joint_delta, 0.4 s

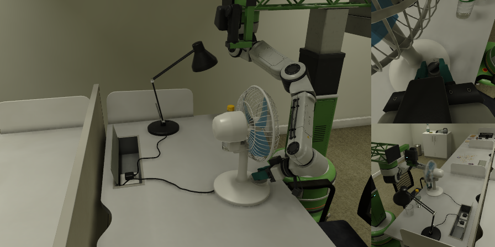R joints -108 83 124 50 24 91 -52, 414 479 807, 48 -67 -57, -81 -59 0, 32. Torso joints 397. Camera 857 1382 1473, -16 -89 -42, -98 19 -2

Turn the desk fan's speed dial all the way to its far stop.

R503499499496501503501517
